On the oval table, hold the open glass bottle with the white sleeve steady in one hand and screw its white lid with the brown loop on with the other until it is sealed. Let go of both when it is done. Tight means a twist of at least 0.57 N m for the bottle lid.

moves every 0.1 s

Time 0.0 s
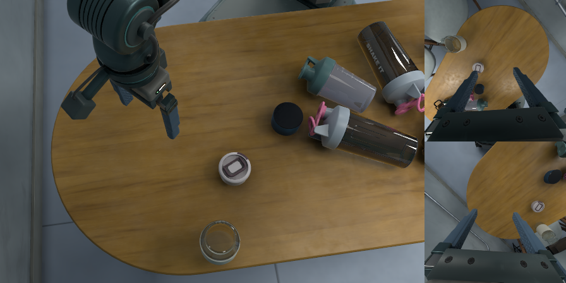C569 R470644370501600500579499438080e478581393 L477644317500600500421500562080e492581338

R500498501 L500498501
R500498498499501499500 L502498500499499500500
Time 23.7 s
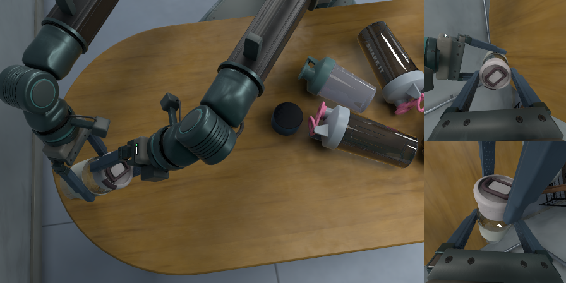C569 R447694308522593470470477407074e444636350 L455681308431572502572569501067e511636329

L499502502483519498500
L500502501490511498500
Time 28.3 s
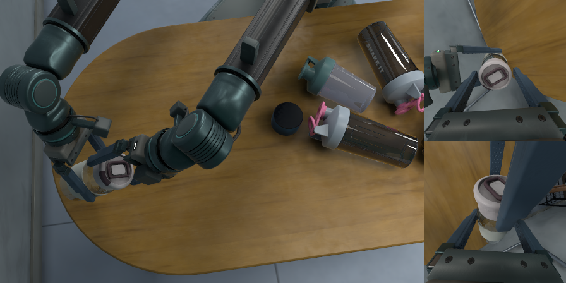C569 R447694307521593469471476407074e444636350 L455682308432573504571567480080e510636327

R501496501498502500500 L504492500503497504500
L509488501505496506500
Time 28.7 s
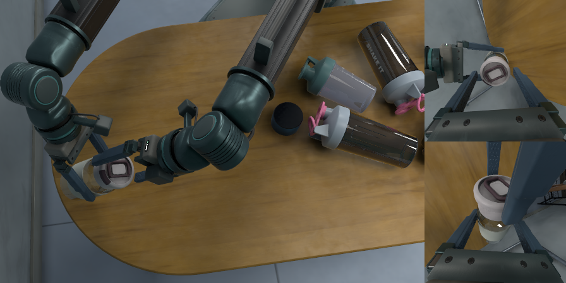C569 R448694307521592467469474408074e445636351 L459679307426568505567574488080e516636327

R502497499 L532484512507497508500
R507495496499501498500 L539487519507498506500
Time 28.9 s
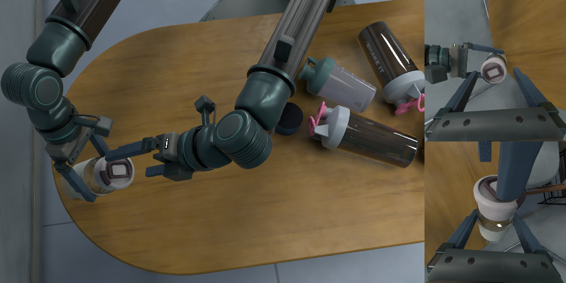C569 R448694307521592467468475409074e445636351 L466676309423563507563578493080e525636329

R513493493498502495500 L542490524507500504500
R520491489497504492500 L542493528506501502500
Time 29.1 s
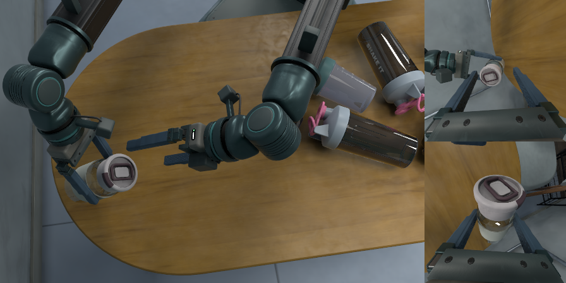C569 R451693305524591466466475409074e446636350 L475674314421560510560580498080e534636332

R526488484496505490500 L539495529505502501500
R532485480495505488500 L532496528505502501500
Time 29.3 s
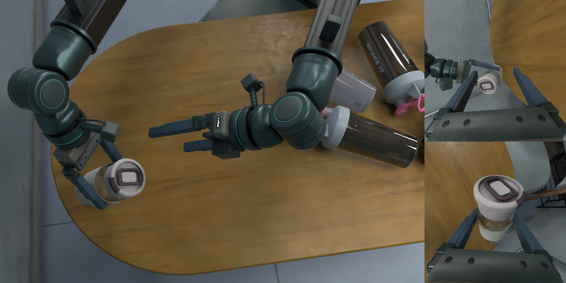C569 R456691302529588462461475412074e448636349 L484673320420559513559580500080e542636336

R537483478495505486500 L524496525504501500500
R541481478496506485500 L516496519502501500500
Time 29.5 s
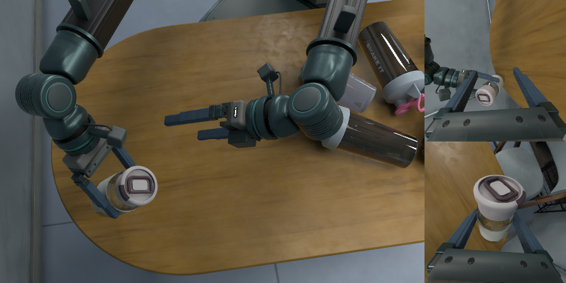C569 R464688297536583457455476414074e451636346 L489673326420558515559581502080e547636340

R542480478496506485500 L510496514501501501500
R542479479496505485500 L505497508
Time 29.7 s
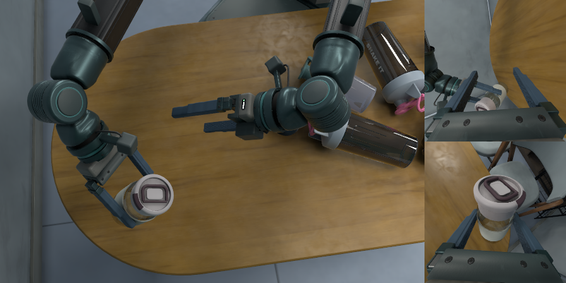C569 R473685291543577453448479417074e455636344 L492672328420557516559581503080e550636343

R542478480497505485500 L502498504
R542478481498505485500 L500498502
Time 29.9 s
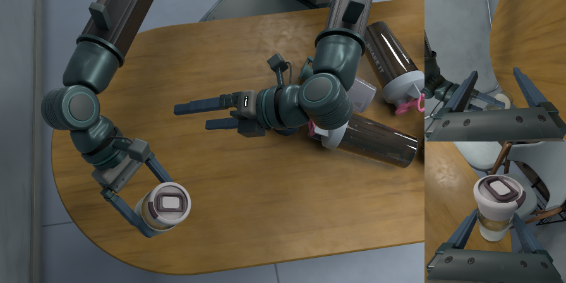C569 R482681286550571450443483420074e459636342 L492672329420557517558581503080e550636343

R542477482498504485500
R539478485498503486500
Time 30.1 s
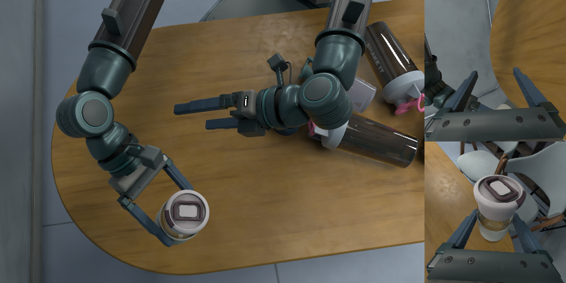C569 R491676282556564447439489422074e464636339 L492672329420557517558581503080e550636343

R535479488499503487500
R530482490499503489500
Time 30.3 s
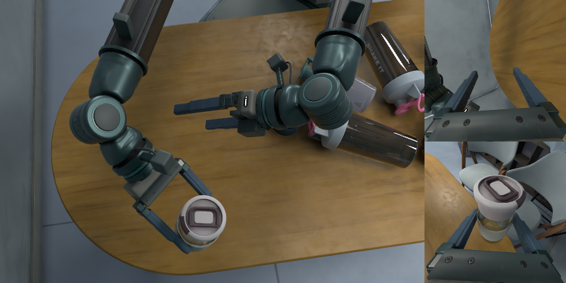C569 R499672279561558445436494423074e468636337 L492672329420557517558581503080e550636343

R523485493499502492500
R515489496500501495500
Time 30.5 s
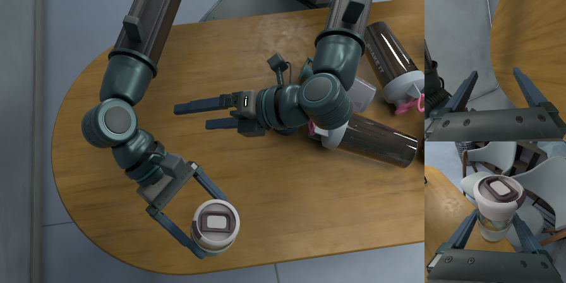C569 R504670277563553444435498424074e471636336 L492672329420557517558581503080e550636343

R509493498500500497500
R504495500500500498500
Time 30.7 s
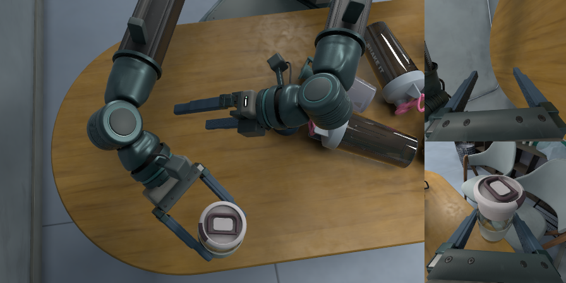C569 R506669276564552444434499424074e473636335 L492672329420557517558581503080e550636343

R501496501
hold
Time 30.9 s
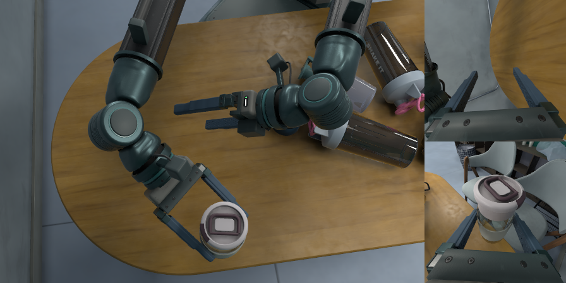C569 R507668276565551444434500424074e473636335 L492672329420557517559581503080e550636343

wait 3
R499501501e499504500 L500502501e500504499
R500508501e499511500 L500509501e500511499
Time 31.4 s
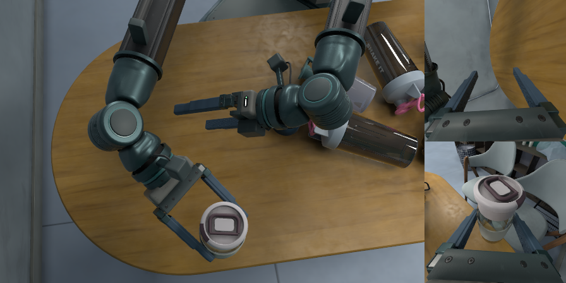C569 R507669276565551444434500424074e473636335 L492673329420557517559581503080e550636343

R500516501e500518500 L500517501e500518499
R500522501e501522499 L500522501e499522499
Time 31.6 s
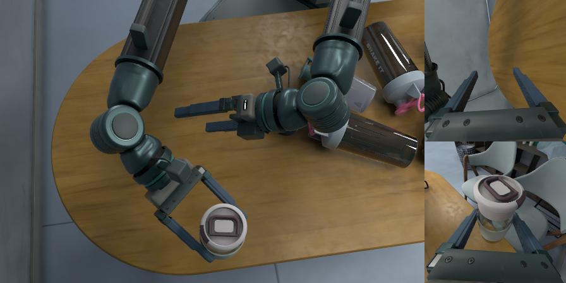C569 R507672276565551444434500424074e473640335 L492675329420557517559581503080e550640343

R500526501e501522498 L500527501e497522500
R500525501e501522499 L500526501e498522500
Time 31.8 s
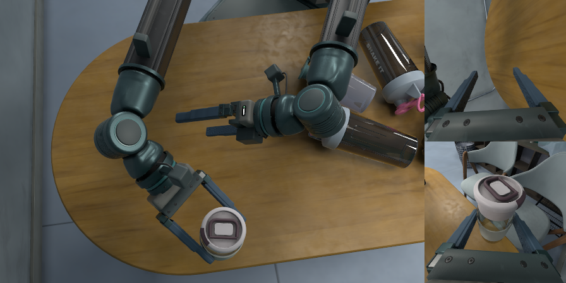C569 R507677276565552444434500424074e473645335 L492681329420558517559581503080e550645343

R500523502e500522499 L500523501e499522499
R500522502e500522500 L500522501e500522499
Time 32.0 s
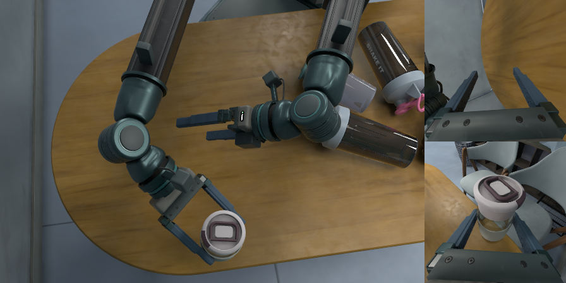C569 R507683276564553444434500424074e473650335 L492686329421559516560580502080e549650343

R500522501e500522500 L500523501e499522499
R499522501e500522499 L500523501e499522500
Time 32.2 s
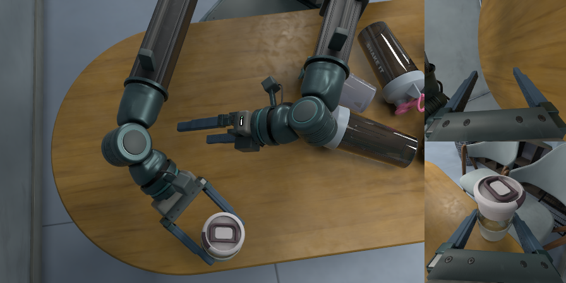C569 R507688276564553444434500424074e473655335 L492691329421559516560580502080e549655343

R499520501e499522500 L500521501e500522500
R500516501e498522501 L500517501e501522499
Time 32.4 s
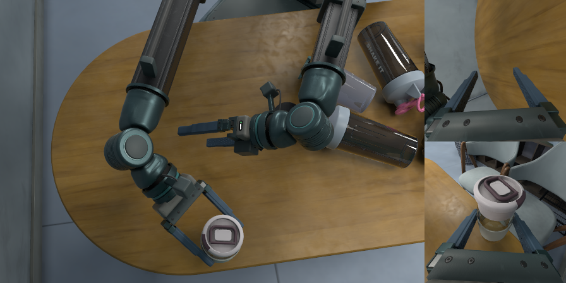C569 R507694276564553444434500424074e473660335 L492697329421559516560580502080e550660343

R500509501e499515501 L500510501e502515499
hold
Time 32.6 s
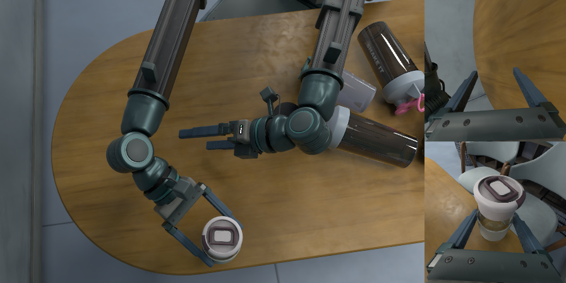C569 R507697276565551444434500424074e473664335 L492701329420557517558581503080e550664343

hold
hold
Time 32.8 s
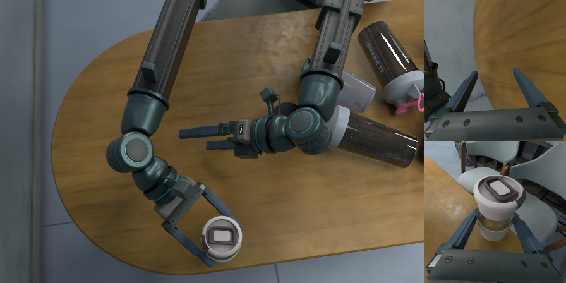C569 R507697276565551444434500424074e473664335 L492701329420557517558581503080e550664343

hold
R500498501500500500510
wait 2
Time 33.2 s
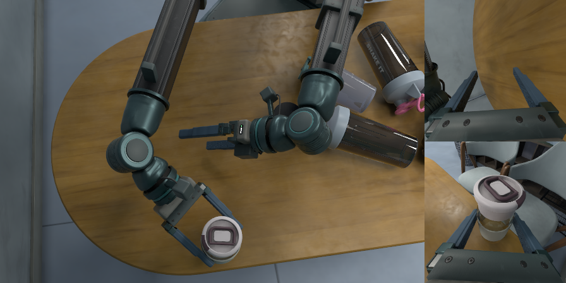C569 R507697276565551444434500424074e473664335 L492700329420557517559581503080e550664343

hold
hold
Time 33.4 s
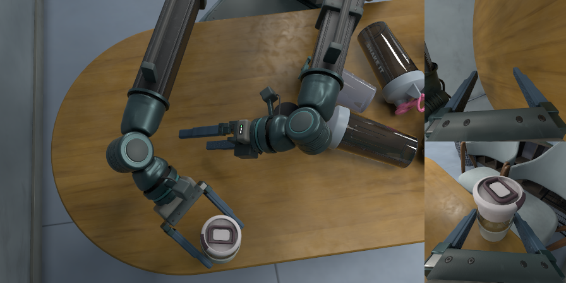C569 R507697276565551444434500424080e473664335 L492700329420557517559581503080e550664343

hold
hold
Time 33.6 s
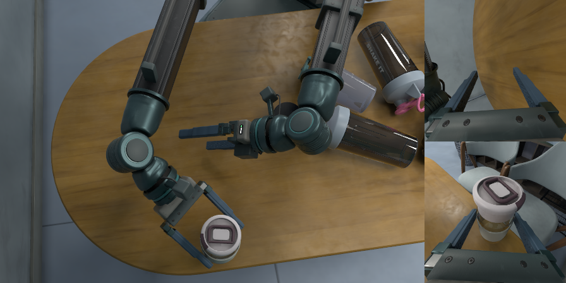C569 R507697276565551444434500424080e473664335 L492700329420557517559581503080e550664343

R496496504499500499500
R492492508498500498500
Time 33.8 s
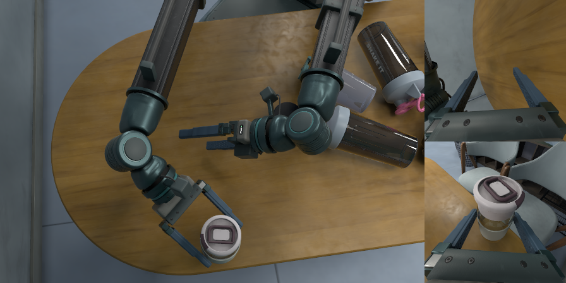C569 R506696276565551444434500424080e472664336 L492700329420557517558581503080e550664343

R486488512496500496500
R482483516495500495500
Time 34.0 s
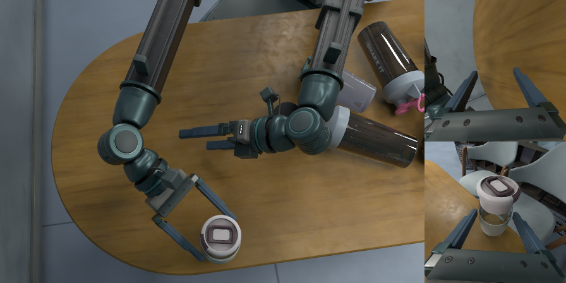C569 R502694279567546442434500425080e469664339 L492700329420557517558581503080e550664343

R478479520494500493500
R475477522493500492500
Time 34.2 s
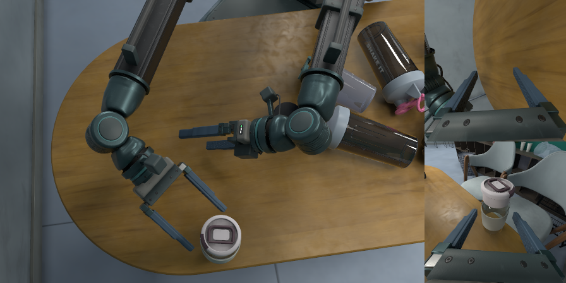C569 R497690284569540440434500425080e464664344 L492700329420557517558581503080e550664343

R475477522493500492500
R477478520494499492500
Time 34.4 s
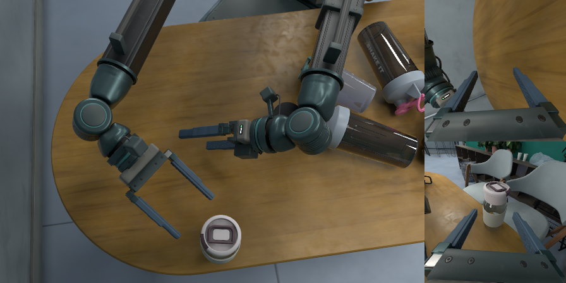C569 R492685289571533438434500425080e458664350 L492700329420557517558581503080e550664343

R482481516495499494500
R487485512496500496500 L500498501
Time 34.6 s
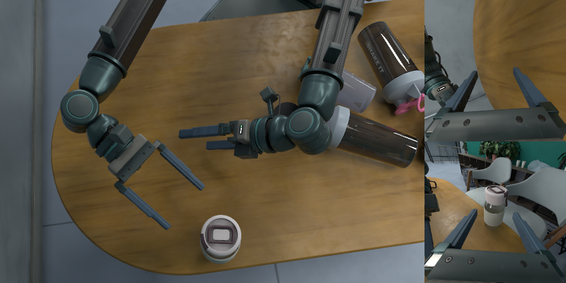C569 R488682292573528437435500424080e453664353 L492700329420557517559581503080e550664343

R493490508498500497500
R498495503499500499500
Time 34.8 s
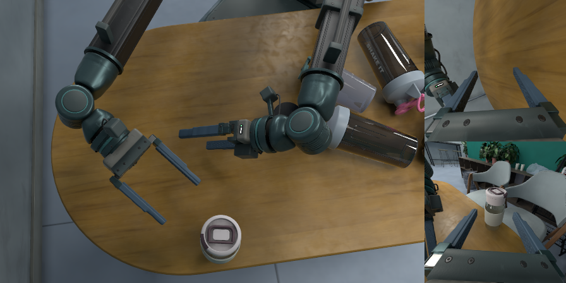C569 R487681293573526437435500424080e452664356 L492700329420557517558581503080e550664343

hold
hold
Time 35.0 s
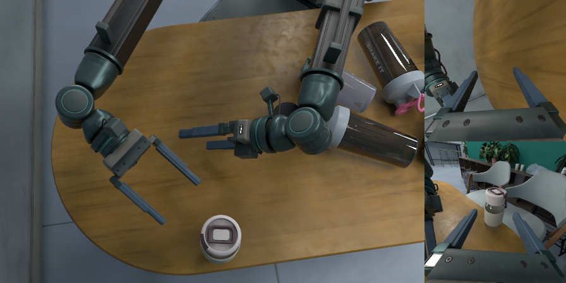C569 R487681293573526437435500424080e452664356 L492700329420557517558581503080e550664343

hold
R500498501
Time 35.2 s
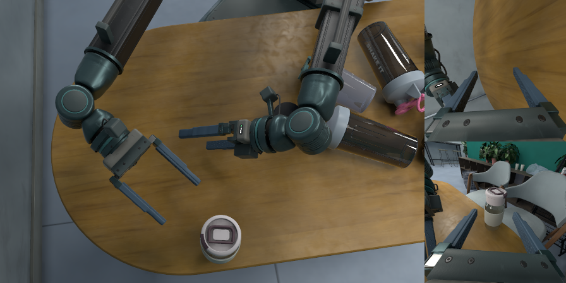C569 R487681293573526437435500424080e452664356 L492700329420557517558581503080e550664343

hold
hold
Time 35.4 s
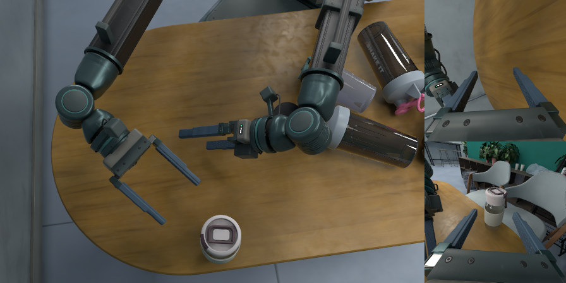C569 R487681293573526437435500424080e452664356 L492700329420557517558581503080e550664343

hold
hold
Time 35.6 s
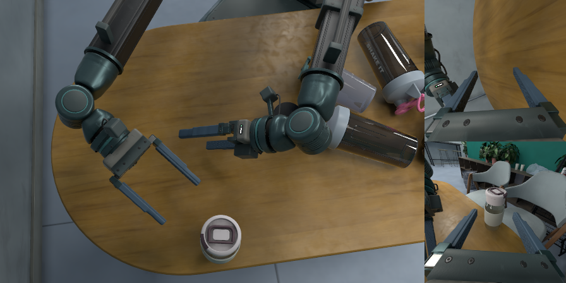C569 R487681293573526437435500424080e452664356 L492700329420557517558581503080e550664343

done
